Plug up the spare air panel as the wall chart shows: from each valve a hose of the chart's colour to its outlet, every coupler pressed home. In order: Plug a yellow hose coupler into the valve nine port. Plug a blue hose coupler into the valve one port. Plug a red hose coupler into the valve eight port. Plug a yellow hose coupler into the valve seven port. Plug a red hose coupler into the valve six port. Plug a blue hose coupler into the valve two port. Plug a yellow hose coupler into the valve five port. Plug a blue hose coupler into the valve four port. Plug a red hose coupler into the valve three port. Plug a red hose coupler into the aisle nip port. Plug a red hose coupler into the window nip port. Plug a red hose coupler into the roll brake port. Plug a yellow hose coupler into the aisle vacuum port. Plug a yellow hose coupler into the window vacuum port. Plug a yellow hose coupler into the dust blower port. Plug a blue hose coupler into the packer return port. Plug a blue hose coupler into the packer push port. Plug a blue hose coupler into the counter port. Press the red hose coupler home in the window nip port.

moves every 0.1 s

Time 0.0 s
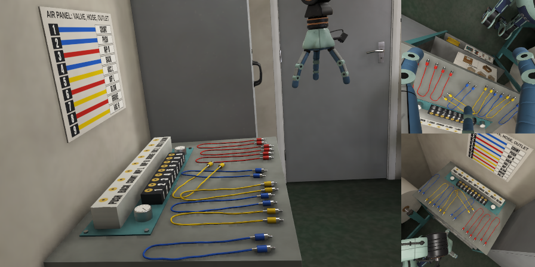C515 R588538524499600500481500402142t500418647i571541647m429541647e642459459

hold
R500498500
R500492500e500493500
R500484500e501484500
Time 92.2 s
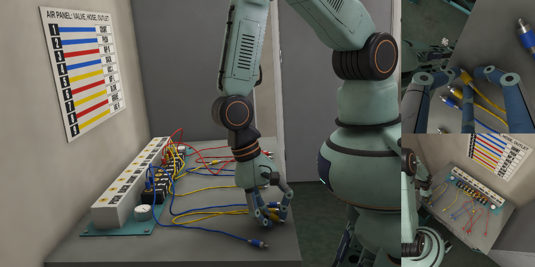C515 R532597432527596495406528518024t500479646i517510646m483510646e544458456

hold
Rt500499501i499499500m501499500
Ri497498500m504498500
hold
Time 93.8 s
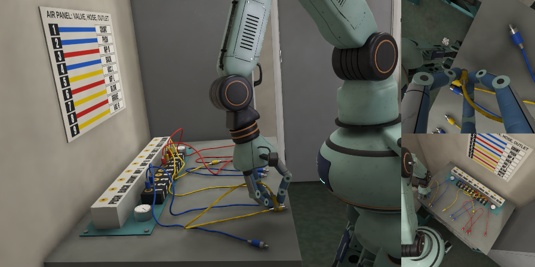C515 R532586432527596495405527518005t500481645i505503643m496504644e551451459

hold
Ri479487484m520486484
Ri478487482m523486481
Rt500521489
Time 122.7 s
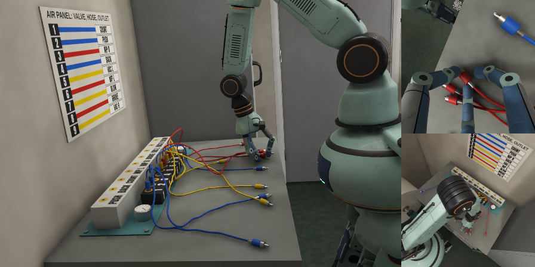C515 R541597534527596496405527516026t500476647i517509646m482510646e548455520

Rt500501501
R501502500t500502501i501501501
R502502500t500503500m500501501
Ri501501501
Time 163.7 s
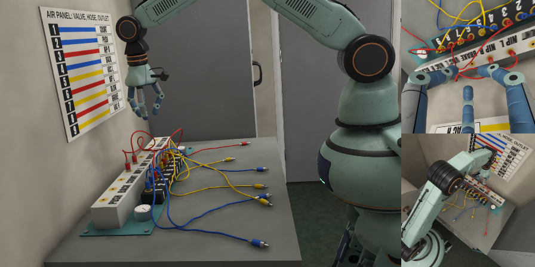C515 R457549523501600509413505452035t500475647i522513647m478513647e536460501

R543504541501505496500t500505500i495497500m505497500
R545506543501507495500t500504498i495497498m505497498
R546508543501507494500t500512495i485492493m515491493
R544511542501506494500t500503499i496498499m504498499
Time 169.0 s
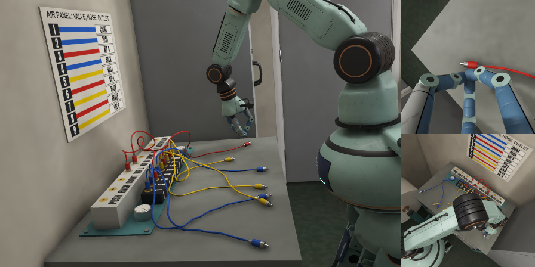C515 R532588578527596505406527481000t500492642i508498642m499504641e553460535

R500492500t500496505m494500506
Rt500498504i498506504m495499505
Rt500502501i495501501m501498502
Rt500505500i495498500
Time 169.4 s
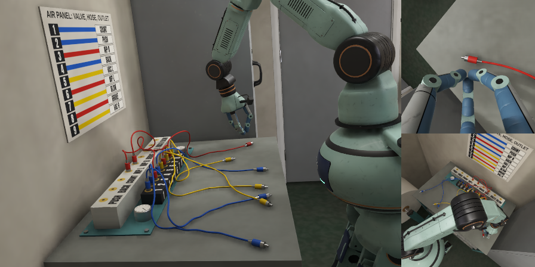C515 R532586578527596505406527481002t500489647i508504647m493504647e553459535

Rt500506500
Rt500492500i508506499m491506499
Rt500489499i511507498m489507498
Ri510506499m490506499
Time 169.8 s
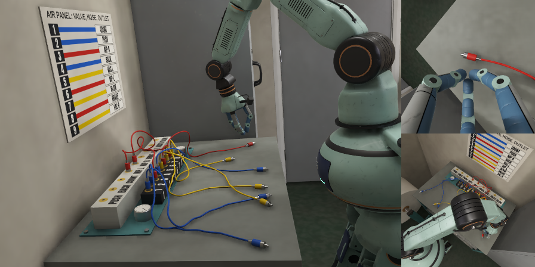C515 R532586578527596505406528481011t500485647i511506647m489507646e553459535

hold
hold
hold
R498500500
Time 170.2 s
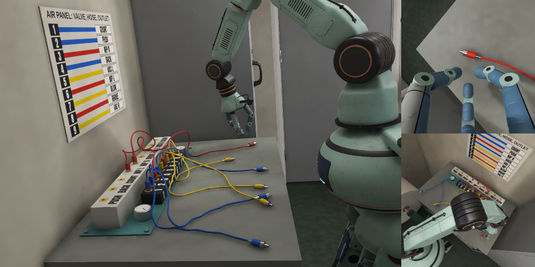C515 R532586578527596505406528481023t500480646i517510647m483510647e553459535

R491501502
R485502504
R482502504
R483502503
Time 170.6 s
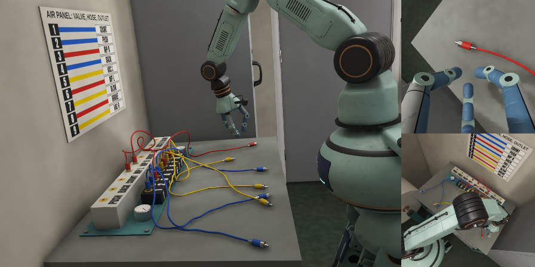C515 R527587579527596505406528481024t500480646i517510647m483510647e551462535

R483502504501500500500
R486501503
R492501502
hold
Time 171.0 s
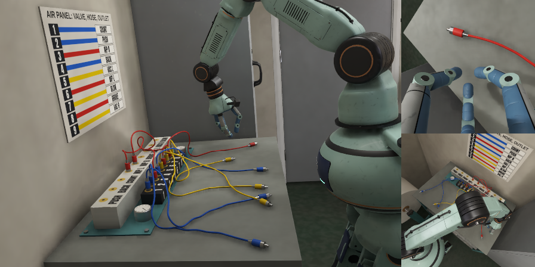C515 R521587581527596506406528481024t500480646i517510647m483510647e548465536

R501500500
hold
hold
hold
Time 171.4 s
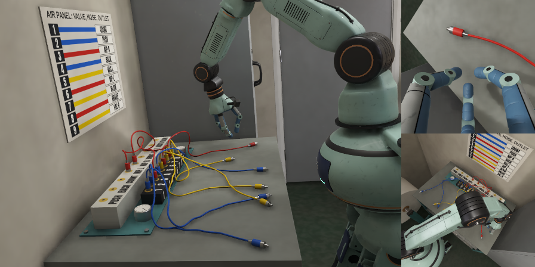C515 R521587581527596506406528481024t500480646i517510647m483510647e548465536

R507500491500492500500
R514501483499484500500
R516500481499483500500
R515500483500485500500
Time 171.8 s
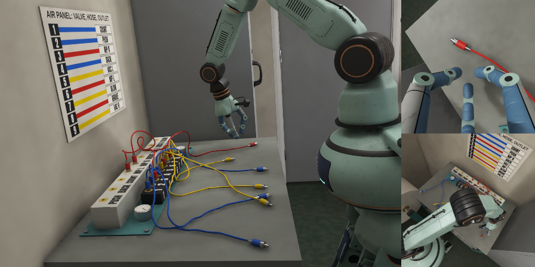C515 R527587574525596511412528462024t500480646i517510647m483510647e550460532

R509500489500491500500
hold
hold
hold
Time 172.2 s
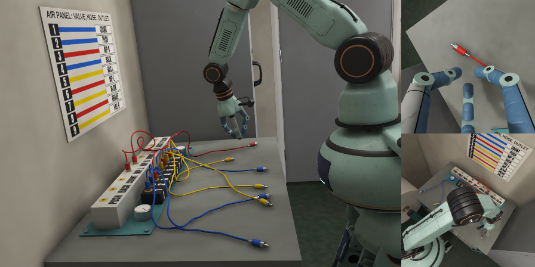C515 R528587572525596512414528457024t500480646i517510647m483510647e551458530

R508505500500500500500
R515509500
R517510500
R517511499
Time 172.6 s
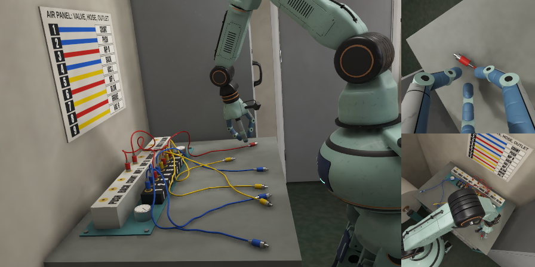C515 R534591572525596512414528457024t500480646i517510647m483510647e552458532

R514512499500499500500
R509512500
R505510501
R503507501
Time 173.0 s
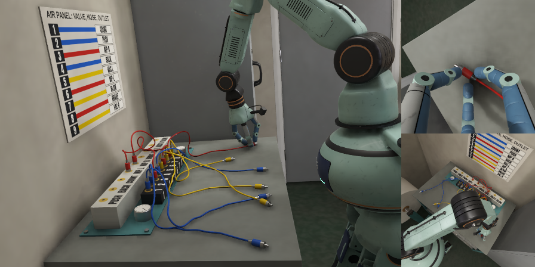C515 R538596572525596512414528456024t500480646i517510647m483510647e552460534

R503504501
R504502502
R504503502
R504504502t500498501
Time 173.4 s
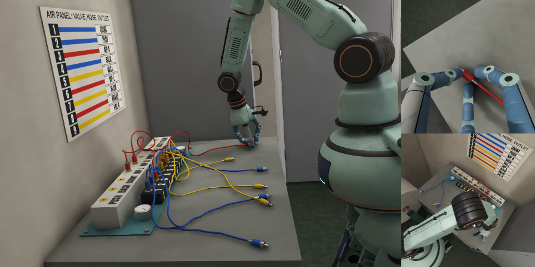C515 R539597573525596513414528457023t500482645i517510647m483510647e552460535

hold
Rt500497502
hold
R500503500t500498502
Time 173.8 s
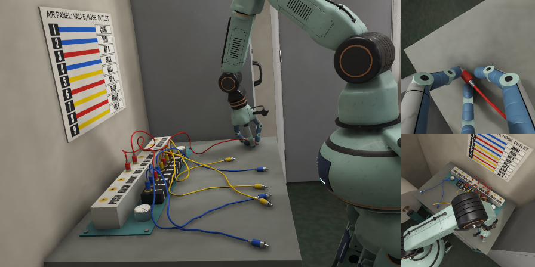C515 R540597573525596513414528457024t500479646i517510647m483510647e552460535

hold
Rt500499501i495497500m504497500
Rt500499500
Rt500500499m504497500
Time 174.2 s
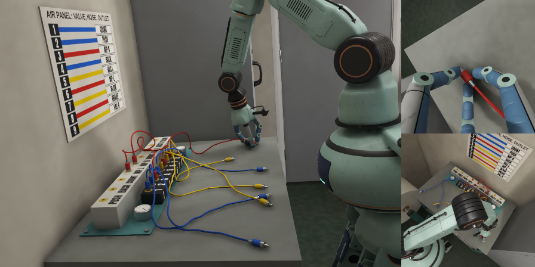C515 R540597573525596513414528457019t500479647i514508647m486508647e552461535

Ri495497500m505498500
R500503500i495497500m505498500
Rt500499501i495497500m505498500
R500501500t500498501i500500499m503498500
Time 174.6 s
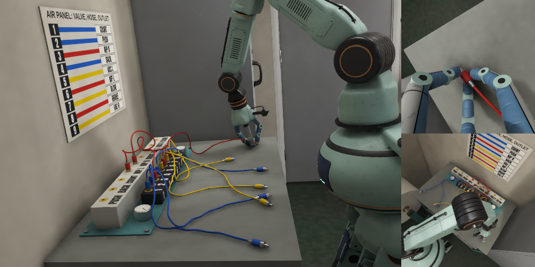C515 R539597573525596513414528457015t500478646i511506648m489506647e552461535

R500498500t500505498i491496495m508496495
R500493500t500506497i490495494m508495494
R500487500t500509497i488494494m510495494
R500482500i491494495
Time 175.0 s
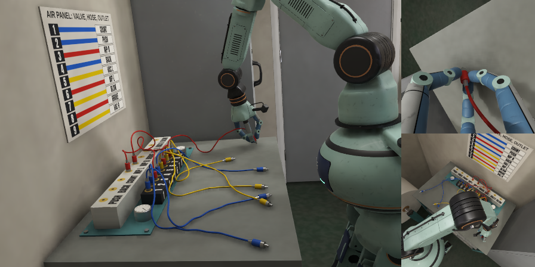C515 R539593573525596513414528456008t500480645i507504645m493504645e554458534

R500478500t500508497m508495496
R500480500t500509496i492493495m509495495
R500490500t500510496i491492494m509494495
Rt500511495i490492493m510493494
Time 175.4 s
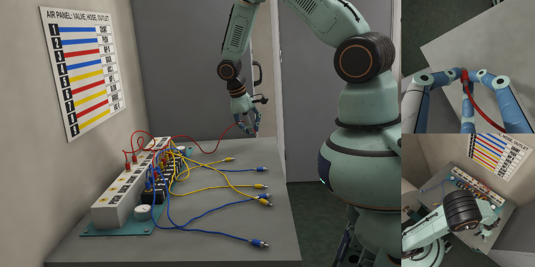C515 R540586573525596512414527456007t500480646i507504645m493504645e557454531

Rt500512495i489491492m511493493
Ri488490491m511492492
Rt500513494i487490491m512491492
Rt500514493i486489490m513491491
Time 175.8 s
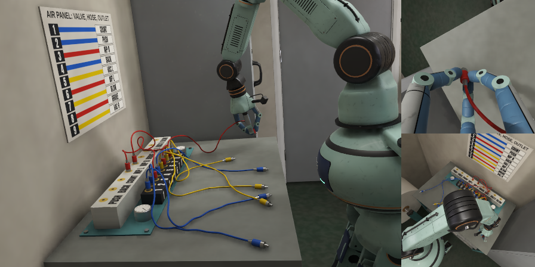C515 R539586573525596512414528456007t500481646i506504645m494503645e557454531

Rt500515493m513490491
Rt500516492i485488489m514490490
R497492498500501500500t500517491i485488488m515489489
R492481495500503501500i484487488
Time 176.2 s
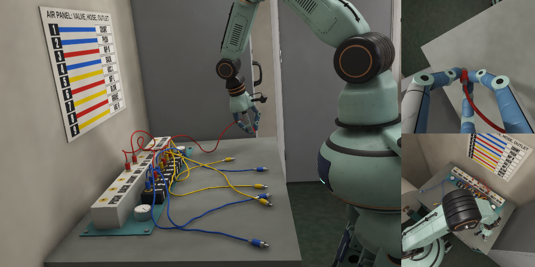C515 R538584573524596512414527457006t500481646i506503645m494503645e557453530

R487470491500507502500t500516492i486488489m514490490
R483464488499513503500i487488490m513490491
R479460486498522505500t500515493i488488491m512491492
R475458483498530507500m511491492
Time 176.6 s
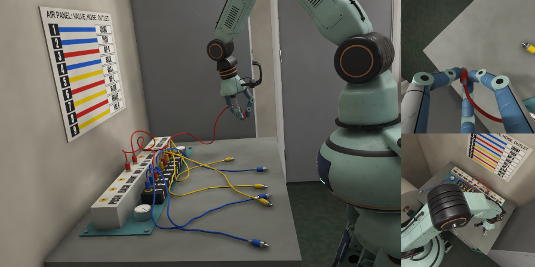C515 R530567567520598505404521481006t500480646i506503645m494503645e562446523

R471460480499534508500t500514493i489489491
R468465477500536508500m510491492
R463472474501536509500i489489492m510491493
R460479473502535509500i490489492
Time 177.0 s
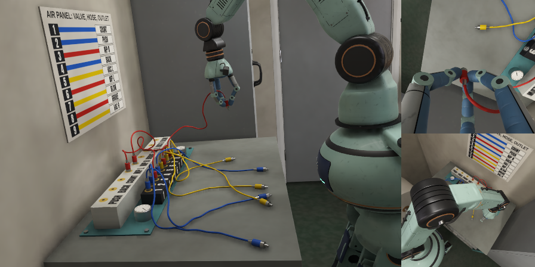C515 R514553556508600499406508533007t500480646i506503645m494503645e566441515

R458486474503534508500m509491493
R457490476504533507500
R456493478504532507500
R458496480505531506500
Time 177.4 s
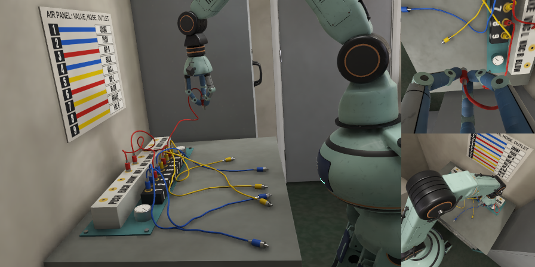C515 R495549547500600504433497574007t500480646i507503645m494503645e562442510

R459497482506530505500
R459498483506528505500i491489493m508491494
R455500482506525504500
R450502481505523503500
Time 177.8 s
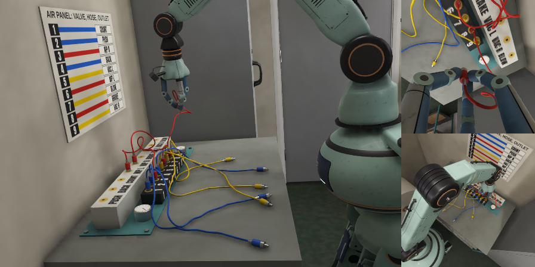C515 R476548540498599514469486594007t500480646i507503645m494503645e552447506

R447508481503516502500
R447515481502508501500
R453525483
R459534484
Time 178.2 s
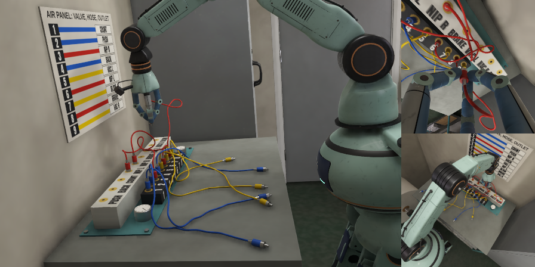C515 R454556532500599517480484597007t500480646i507503645m493503645e535462504

R469539488
R478539491
R487533495t500513494i484492489m515493490
R493526497
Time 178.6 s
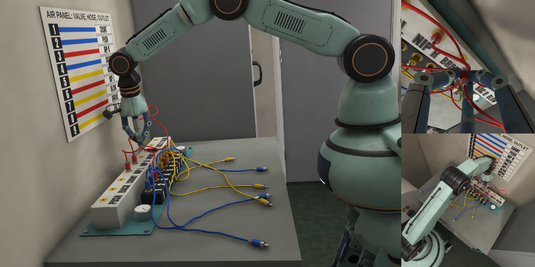C515 R445572529500599517480484597006t500480646i506503645m494503645e524477504

R497516499
hold
R500501500500500501500
hold
